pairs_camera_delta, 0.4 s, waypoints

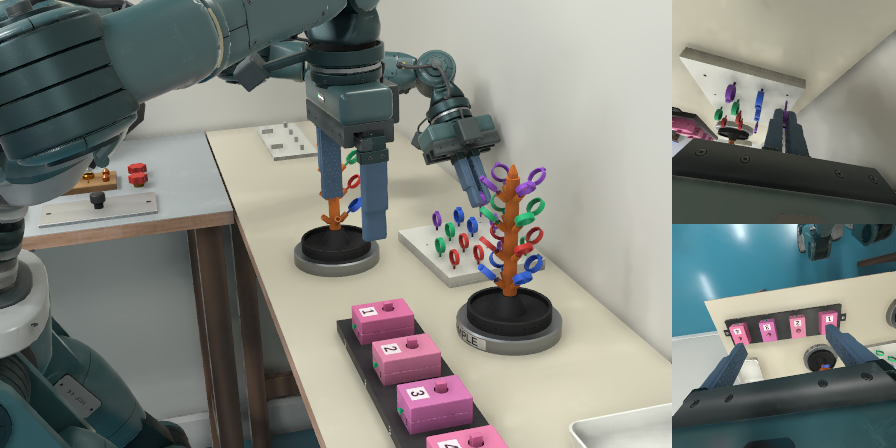R 15 -18 821, 5 93 37, -31 -34 89, 110. L 216 -40 1309, 30 93 -22, 92 -22 33, 6. Base. Camera 515, -5 -93 -37

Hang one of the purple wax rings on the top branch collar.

R: position x=+0 y=+0 z=+0 | L: position x=-94 y=-91 z=-19 rotation rx=-9.6 ry=-4.0 rz=+21.3 grip=-6 | base forward=+0 left=+0 turn_left=+0.0
